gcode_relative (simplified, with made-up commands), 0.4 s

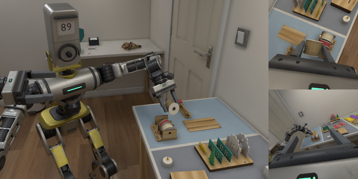R 385 -176 355, 40 92 -7, 89 -40 -20, 110. L 463 316 120, 58 4 -81, -23 -95 -21, 57. Base. Camera 997 -334 626, -70 56 -45, 63 78 -1

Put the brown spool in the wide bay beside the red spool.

T2 G91 G1 X-15.6 Y-26.9 Z-16.0 A4.6 B0.5 C-9.5 S51.3
